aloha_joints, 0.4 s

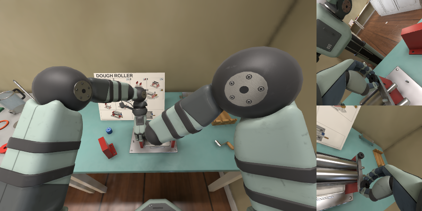R joints 142 -13 46 121 57 -13 71, 423 -85 978, -1 0 -100, 70 -72 -1, 17, tips 13 24 104, 20 54 105, 5 53 105, -8 36 47. L joints 129 -6 14 85 -22 -78 -140, 426 80 978, 0 -1 -100, 100 7 0, 17, tips 13 -25 104, 21 -55 105, 5 -54 105, -8 -36 47. Torso joints 747. Base. Camera 136 -2 1481, 70 -1 -72, -2 -100 0
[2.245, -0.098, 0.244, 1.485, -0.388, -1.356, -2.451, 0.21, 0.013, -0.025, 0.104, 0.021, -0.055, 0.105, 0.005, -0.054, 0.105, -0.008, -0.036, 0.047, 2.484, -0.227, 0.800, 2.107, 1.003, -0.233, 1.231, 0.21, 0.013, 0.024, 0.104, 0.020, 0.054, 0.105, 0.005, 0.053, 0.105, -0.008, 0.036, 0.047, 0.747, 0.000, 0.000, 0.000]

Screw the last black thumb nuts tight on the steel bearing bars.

[2.242, -0.052, 0.269, 1.500, -0.364, -1.329, -2.386, 0.23, 0.012, -0.024, 0.104, 0.021, -0.056, 0.106, 0.005, -0.055, 0.105, -0.008, -0.036, 0.047, 2.498, -0.209, 0.798, 2.148, 0.976, -0.163, 1.166, 0.23, 0.013, 0.023, 0.104, 0.020, 0.055, 0.105, 0.006, 0.054, 0.105, -0.008, 0.036, 0.047, 0.747, 0.000, 0.000, 0.000]
